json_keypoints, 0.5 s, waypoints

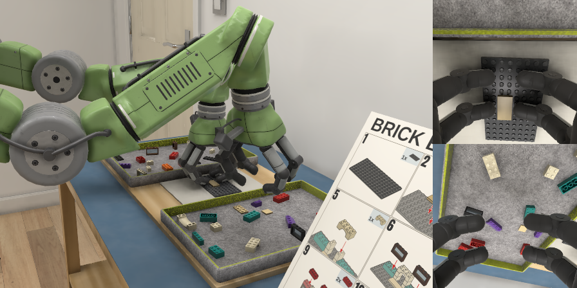R 521 -230 114, 22 10 -97, -42 91 0, 35, tips 18 -26 131, 18 25 130, -18 25 130, -18 -25 130. L 546 22 19, -3 0 -100, 100 0 -3, 19, tips 18 18 130, 18 -17 131, -18 -17 131, -18 17 131. Base. Camera 113 -865 425, 43 85 -31, 89 -45 1
{"right": {"points": [494.4, -242.5, 230.1, 532.3, -255.0, 113.6, 509.1, -205.1, 113.7], "thumb": [18.4, -25.8, 130.7], "index": [18.4, 25.3, 130.5], "middle": [-18.4, 25.3, 130.5], "ring": [-18.4, -25.3, 130.5]}, "left": {"points": [550.3, 22.4, 138.7, 565.8, 22.4, 18.1, 526.8, 22.3, 19.4], "thumb": [18.4, 17.9, 130.3], "index": [18.4, -17.1, 130.9], "middle": [-18.4, -17.1, 130.6], "ring": [-18.4, 16.6, 130.5]}, "base": [0.0, 0.0, 0.000]}

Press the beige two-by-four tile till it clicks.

{"right": {"points": [494.4, -242.6, 230.0, 532.3, -255.0, 113.6, 509.2, -205.3, 113.6], "index": [18.4, 25.1, 130.6], "middle": [-18.4, 25.1, 130.6], "ring": [-18.4, -25.1, 130.6]}, "left": {"points": [547.2, 14.6, 145.3, 560.7, 21.7, 25.4, 531.8, 21.7, 25.6], "thumb": [18.4, 12.2, 130.4], "index": [18.4, -12.1, 131.0], "middle": [-18.4, -12.2, 130.6], "ring": [-18.4, 13.1, 130.5]}, "base": [0.1, 0.0, 0.000]}
